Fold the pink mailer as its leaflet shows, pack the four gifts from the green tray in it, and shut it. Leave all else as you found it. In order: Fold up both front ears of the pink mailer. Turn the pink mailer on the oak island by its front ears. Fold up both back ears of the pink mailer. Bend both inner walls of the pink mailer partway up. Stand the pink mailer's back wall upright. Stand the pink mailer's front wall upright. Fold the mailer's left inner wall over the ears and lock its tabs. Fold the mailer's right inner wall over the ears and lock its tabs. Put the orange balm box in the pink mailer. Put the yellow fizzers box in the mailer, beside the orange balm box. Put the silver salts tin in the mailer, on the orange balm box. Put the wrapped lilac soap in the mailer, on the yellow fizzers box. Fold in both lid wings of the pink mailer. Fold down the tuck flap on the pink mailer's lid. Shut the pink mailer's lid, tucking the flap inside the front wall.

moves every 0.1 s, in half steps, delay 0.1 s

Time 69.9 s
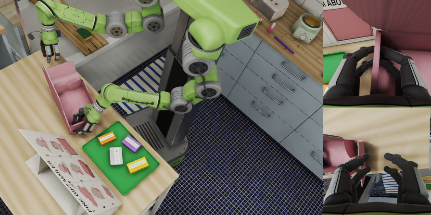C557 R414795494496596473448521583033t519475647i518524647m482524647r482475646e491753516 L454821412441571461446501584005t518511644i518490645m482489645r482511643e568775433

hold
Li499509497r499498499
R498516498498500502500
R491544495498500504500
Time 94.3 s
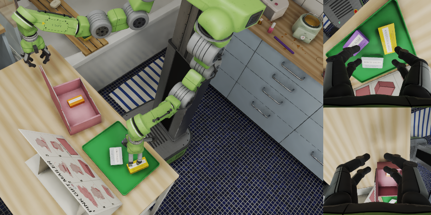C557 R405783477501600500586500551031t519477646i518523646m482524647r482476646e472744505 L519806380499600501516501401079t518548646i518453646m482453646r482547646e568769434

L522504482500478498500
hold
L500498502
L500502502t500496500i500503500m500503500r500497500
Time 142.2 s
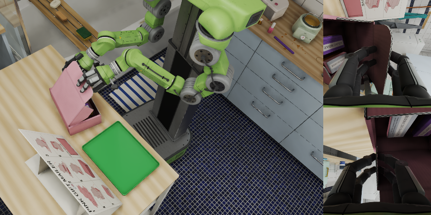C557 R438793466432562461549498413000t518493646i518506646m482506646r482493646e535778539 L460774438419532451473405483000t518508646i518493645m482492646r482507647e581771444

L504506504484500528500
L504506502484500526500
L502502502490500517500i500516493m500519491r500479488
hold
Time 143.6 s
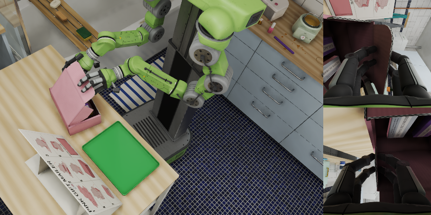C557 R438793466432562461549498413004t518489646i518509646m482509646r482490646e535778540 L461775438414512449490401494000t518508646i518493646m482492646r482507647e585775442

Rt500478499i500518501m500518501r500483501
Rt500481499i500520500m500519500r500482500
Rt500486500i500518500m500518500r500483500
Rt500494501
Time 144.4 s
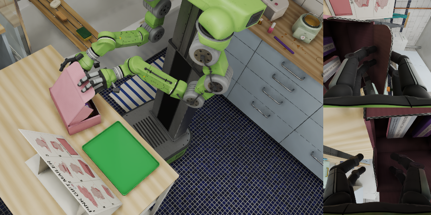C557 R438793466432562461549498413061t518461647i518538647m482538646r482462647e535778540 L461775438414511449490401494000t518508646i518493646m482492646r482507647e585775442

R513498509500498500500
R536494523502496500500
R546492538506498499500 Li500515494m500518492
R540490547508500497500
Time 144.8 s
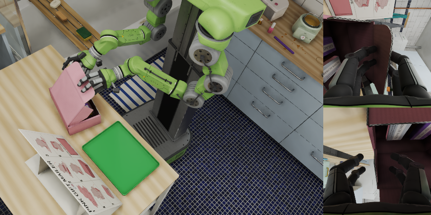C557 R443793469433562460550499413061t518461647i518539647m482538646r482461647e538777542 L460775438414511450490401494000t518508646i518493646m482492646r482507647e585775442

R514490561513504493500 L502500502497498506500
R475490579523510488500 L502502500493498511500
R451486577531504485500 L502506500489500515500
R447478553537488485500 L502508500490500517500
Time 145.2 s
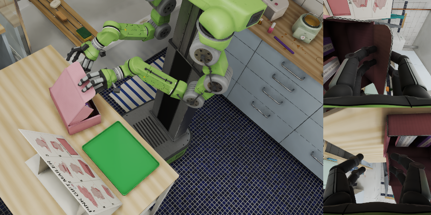C557 R443791482435570470547506412061t518461647i518539647m482543647r482461647e543775543 L461775439414506449495400497000t518508646i518492646m482492646r482507647e585775442

R450466527541470484500m500488500 L504510498490500517500r500478487
R454454502545454484500m500477500 L506510497490500517500
R459446488545444484500m500469500 L506510497490500517500
R470446477543438484500m500482500 L506508499490500517500
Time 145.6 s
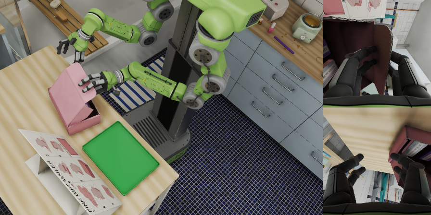C557 R434784486450584478569523431061t518461647i518539647m482544646r482461647e526776529 L461777439414493449506400504000t518508646i518493646m482493646r482507647e586777442

R481448472539434488500m500498500 L506506501490500517500
R493452468536432495500m500504501 L506506501490500519500
R505458467532430501500 L504504502491500515500
R517462464528428503500m500503500 L504502502495500509500
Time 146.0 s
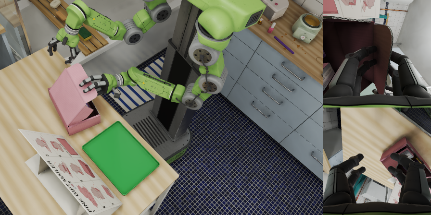C557 R431775481465592483592531477061t518461647i518539647m482537646r482461647e508765520 L462778439416480450517402510000t518508646i518493646m482493646r482507647e585779442

R525466462523430506500
R528468457518438504500m500501500
R534476453514452503500
R539482446512466501500
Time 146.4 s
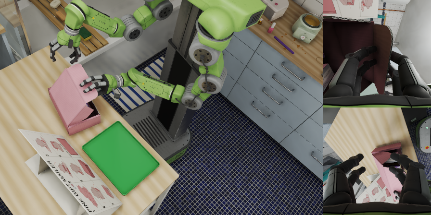C557 R436768472470594483591533526061t518461647i518539647m482538647r482461647e506756517 L462778439416478450519402512000t518508646i518493646m482493646r482507647e585779442

R543488442508476499500 Li500514493m500516492r500477486
R545488438506482497500
R547490438506484497500 L502498500
R547492438506486497500
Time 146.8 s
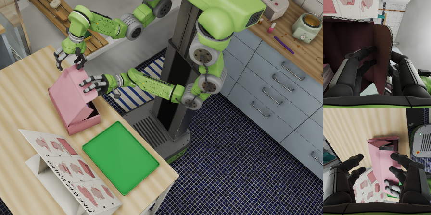C557 R444766460474595485585530543061t518461647i518539647m482539647r482461647e506751513 L462778439416478450519402512000t518508646i518493646m482493646r482507647e585779442

R538494450504490500500
R522494474502494500500
hold
hold
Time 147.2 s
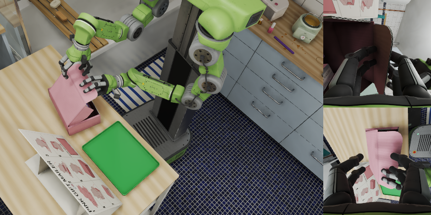C557 R450765452475596486582528549061t518461647i518539647m482539647r482461647e507748509 L462778439416478450519402511000t518508646i518493646m482493646r482507647e585779442

hold
hold
R500516502496498504500
R498534502495498507500 L502500500
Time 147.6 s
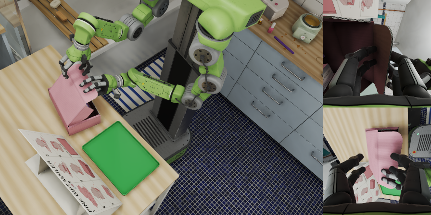C557 R450765452475596486582528549061t518461647i518539647m482539647r482461647e507748510 L462778439416478450519402511000t518508646i518492646m482493646r482507647e585779442

R500542502502498496500 L504504502t500486493i500514494m500516493r500477486
R500540500510498483500 L504508502500498502500
R500542498518500474500 L504508502
R498546498518500472500 L502506500
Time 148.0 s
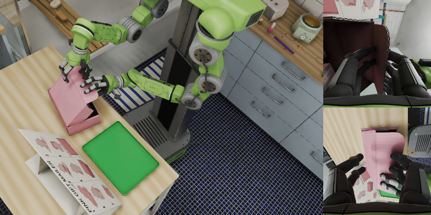C557 R450772452479597487582525551061t518461647i518538646m482538646r482461647e506752510 L462780439416478449518402511000t518506646i518492646m482492646r482506646e584779442

R496544498516500474500 L500506500t500489494i500516493m500519492r500478487
R496542498514500477500m500502501 L500504500
R496538498510500483500i500502501m500503501 L500504500t500491495i500518491m500520490r500480488
R496532498507500489500i500503501 L500502500
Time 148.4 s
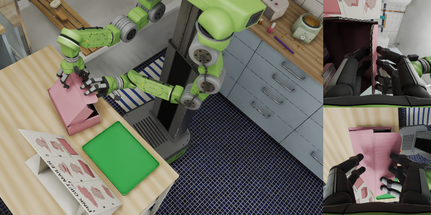C557 R449781452500600500585501553060t518461647i518538646m482537646r482461647e500746505 L462782439417478449519402511000t518504644i518490647m482490647r482503645e584779443

R498522500504500496500m500503501 L500500500t500493496i500520491m500521490r500482489
hold
hold
R502504502m500499500
Ri500499500 Lt500495498i500516493m500517493r500487493
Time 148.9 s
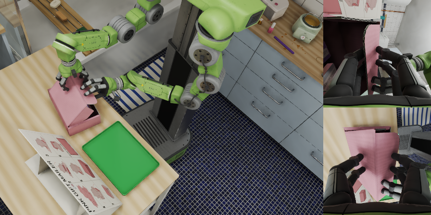C557 R448784451503600502585496552063t518461647i518541647m482541647r482461647e497745502 L462783439417478449519403511000t518503644i518490647m482490647r482503644e583780443

Ri500498500m500498500 Lt500498499i500506498m500506498r500495498
Rm500497500 Lt500501500i500499500m500499500r500501500
Ri500497501 Lt500501500i500499500m500499500r500501500
Rm500497500 Lt500502500i500499499m500499499r500502500
Ri500497501m500497500 Lt500503500i500499499m500499499r500503500
Rm500497500 Lt500507501i500497499m500496499r500508501
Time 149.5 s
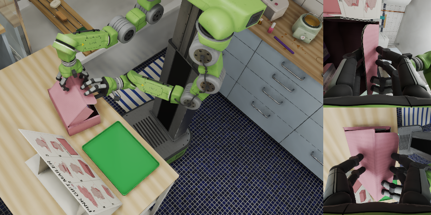C557 R448784451503600502585496552063t518461647i518540647m482540647r482461647e497745502 L462782439417477449519403511003t518505644i518486648m482486648r482504644e583780443

Ri500497500 Lt500510502i500495499m500495499r500511502
Rm500497500 Lt500509502i500495499m500496499r500510502
Ri500497500 Lt500506501i500498499m500499499r500507501
Ri500497500m500497500 Li500501500
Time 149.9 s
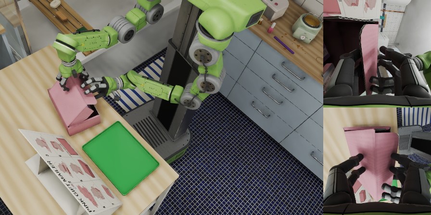C557 R448784451503600502585496552062t518461647i518540647m482539647r482461647e498746502 L462782439417477449519403511016t518514646i518482646m482482647r482513646e583780443

R500500502500500500500 Lt500502500m500501500
L504502504
Ri500497499m500497500 L521514512502498496500
Ri500496499 L538528523503498492500r500501500
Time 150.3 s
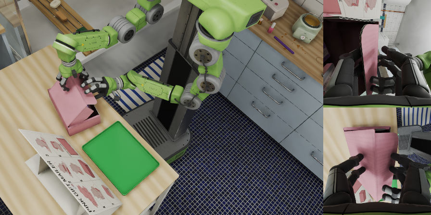C557 R448784452504600502585496552062t518461647i518539647m482539647r482461647e497745502 L462782439417478449519403511019t518517646i518482646m482482647r482517646e583780443

L549534530505500491500
L551534526507500489500
Rm500497500 L552524501512500479500
L554514471519500466500
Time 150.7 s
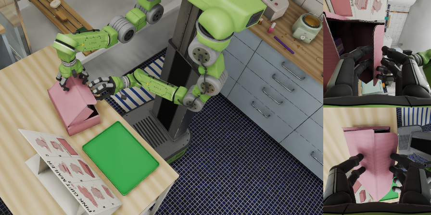C557 R448784452504600502585496552061t518461647i518538646m482539647r482461647e497746502 L469788444416483448514401509019t518517646i518482646m482482647r482517646e587779439

Ri500498500 L555504447526500457500
L556498437530498453500
L552496433532498451500
L542500434532500451500
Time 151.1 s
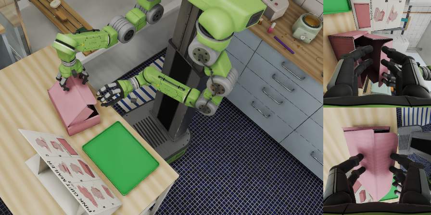C557 R448784452504600502585496552061t518461647i518538646m482539647r482461647e497745502 L482792435416517448485401491019t518518646i518482646m482482647r482518646e602773433

L518502436534502451500
Ri500498501 L492504438534504453500
Ri500499501 L464506441536508455500e412506568
Rm500498500 L447512443536510455500e369514538
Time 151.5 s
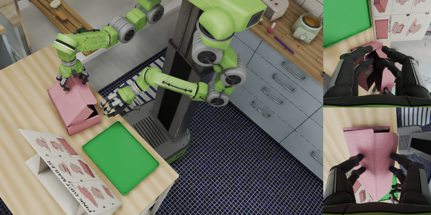C557 R449784452503600502585496553061t518461647i518538646m482538647r482461647e497745502 L487793423427551455457414472019t518518646i518482646m482482647r482518646e607767443

L439510451534510459500
L442512459531508463500
R500502500i500499500 L449512473525506468500
Rm500498500 L454510482522504474500
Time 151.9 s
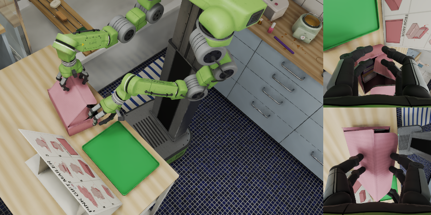C557 R448785452504600502585496552061t518461647i518539647m482538647r482461647e498745502 L476797412447582478431443456019t518518646i518483646m482482647r482518646e580768446

L457512488520502476500
L459512488518502478500
L473506492511502487500
Ri500499499
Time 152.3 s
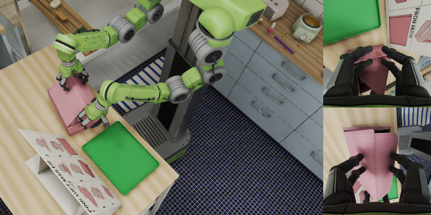C557 R448785452503600502585496553061t518461647i518538647m482538647r482461647e498745503 L466799408462592492421463451019t518518646i518483646m482482647r482518646e560764439

Rm500498499 L502500502
L502498502500500500500
hold
hold
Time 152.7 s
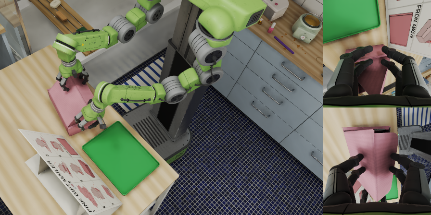C557 R448785452503600502585496552061t518461647i518539646m482539646r482461647e498745503 L465800408464593494420466451019t518518646i518483646m482482647r482518646e557763438

Rm500499500
hold
hold
Ri500499501m500498501 L500500502
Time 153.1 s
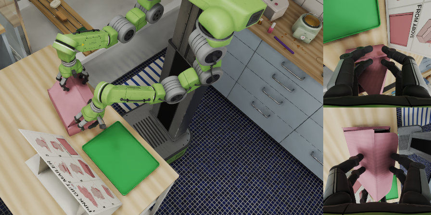C557 R448785452504600502585496552062t518461647i518539646m482539646r482461647e498745503 L465800408464593494420466451019t518518646i518483646m482482647r482518646e557763438

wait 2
L502500500
hold
Ri500498500 L498506502
L491516507
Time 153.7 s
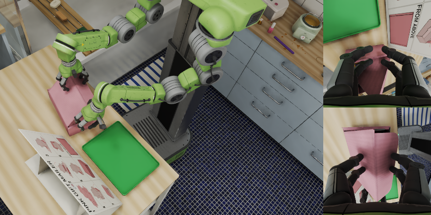C557 R448784452504600502585496552062t518461647i518539647m482539647r482461647e498745503 L465800408464593494420466451019t518518646i518483646m482482647r482518646e557763438

Rm500497500 L489522507
L494520505
L500516502
L500512500
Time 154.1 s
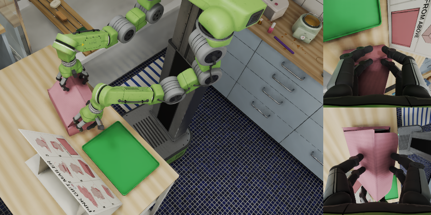C557 R448785452504600502585496552062t518461647i518539647m482539647r482461647e498745503 L463804409464593494420466451019t518518646i518483646m482482647r482518646e556764438

L502512500
hold
hold
Lm500496502
hold
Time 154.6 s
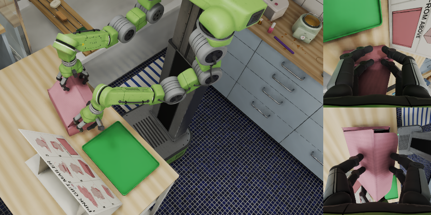C557 R449784452503600502585496552061t518461647i518538647m482538647r482461647e498745502 L463805409463593494420466451019t518518646i518483646m482485645r482518646e557764438

R502502500497500506500t500506500m500499500r500506500e511508509 L500506500m500495503
R504506500490500517500t500511500i500500499r500511500e528524522 Lm500494503e500500500
R506508499484500526500t500512500i500500499m500499500r500512500 Lm500493503
R508508499481500530500t500501499i500494499m500494499r500503499 Lm500493503
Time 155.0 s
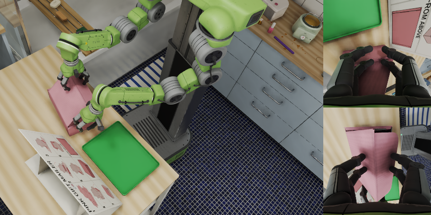C557 R449785452496600498585504553055t518468647i518539646m482540647r482467647e500747504 L463805409463593495420466451019t518518646i518483646m482485645r482518646e557764438

R508510499481500532500t500500499i500487499m500487499r500504499 Lm500492504
R506514501479500534500t500499499i500489500m500489499
R506516501479500536500 Lm500491504
R506516503477500536500r500502499 Lm500490504
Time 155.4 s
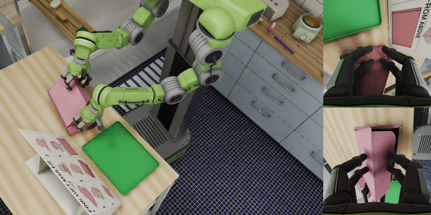C557 R449787451474595485581530550046t518469646i518532646m482532646r482471646e509759513 L463805409463593494420465451019t518518646i518483646m482485646r482518646e557764438

R508518503477500536500
R506518503477500536500i500498500 Lm500489504
R506514501482500528500
Lm500488504
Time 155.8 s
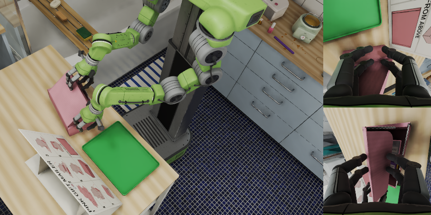C557 R450790452452583471571556544044t518470646i518530646m482530646r482470646e520768525 L463805409463593494420465451019t518518646i518483646m482485646r482518646e556764438

R500502500496500504500
R498502498 Lm500487504
Lm500487504
R500500500 L500500500500500500500m500486504
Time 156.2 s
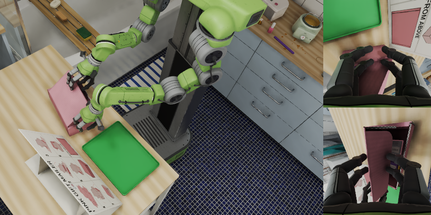C557 R450790452450581469569559542044t518470646i518529646m482530646r482470646e522769529 L463805409463593494420465451019t518518646i518483646m482485646r482518646e556764438

hold
hold
Lm500488503
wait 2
L504510504m500489502
R498500500 L504516504500502496500
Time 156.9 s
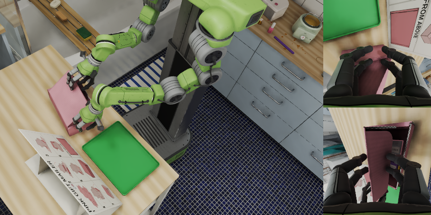C557 R450790452450581469569559542044t518470646i518529646m482530646r482470645e523769529 L463804409463593494421465450019t518518646i518483646m482481648r482518646e556764438

L504518504m500490502
Lm500488503
L504514502498500498500
hold
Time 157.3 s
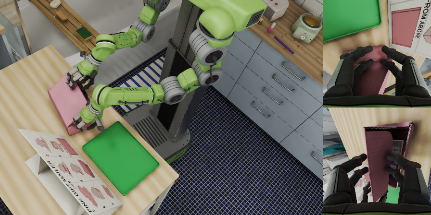C557 R450790452450581469569559542044t518470646i518530646m482530646r482470645e522769529 L463805409464593495420466451019t518518646i518483646m482484646r482518646e556764437

R498502500 Lm500486504
R504512504495500509500 L502512500
R511526507488500521500 Lm500485505
R517538510482500528500 Lm500485505
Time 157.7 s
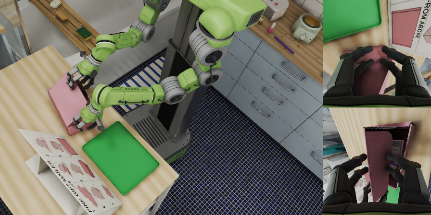C557 R450790452448579468568561541044t518470646i518529646m482530646r482470645e523770530 L463805409463593494420466451019t518518646i518483646m482484645r482518646e556764438

R515542511483500530500 Lm500484505
R513544509483500530500
R511544507483500530500 Lm500483505
R509534505486498521500
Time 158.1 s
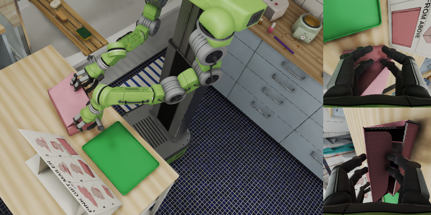C557 R453797454434563460554577533044t518469646i518529646m482530646r482470645e531772545 L463805409463593494420465451019t518518646i518483646m482484646r482518646e556764438

R504518502
R502512500t500502500i500502500m500502501r500504500 Lm500482505
R500510498500500502500
Rr500505499
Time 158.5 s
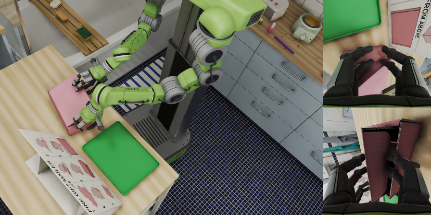C557 R454800454429554456546584528042t518468646i518527645m482527645r482469646e532772551 L463805409463593494420465451019t518518646i518483646m482484646r482518646e556764438

Lm500481505
hold
R498508498505500489500m500504500 L507500491
R494504499514500477500 L516484478m500480505
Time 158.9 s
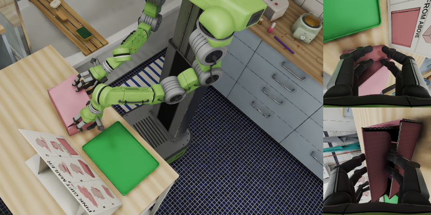C557 R454800454428554456546584528042t518469646i518527645m482527645r482469646e532772551 L463805409463593494420465451019t518518646i518483646m482484646r482518646e556764438

R494498497519500468500 L522468472
R493494495521500466500m500502500 L520456474498498496500m500501499
R496492496521500466500t500501499i500498500m500499500r500502500 L519454484497498494500m500513496
R498496498523500466500m500497500 L519454492495498492500m500516496
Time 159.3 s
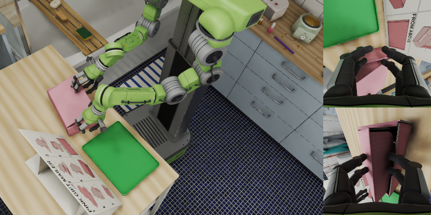C557 R453800454440571463561570537045t518470646i518531646m482531646r482471645e530772541 L467799404465593494420466451019t518518646i518483646m482466651r482518646e557762437

R500500500523500464500m500496500 L520454496495498490500
R500504500523500464500 L518454498495496490500
R502506500523500464500 L518456498497496490500
R504510502523500464500t500505500i500494499m500494499r500507499 L518456498497498490500
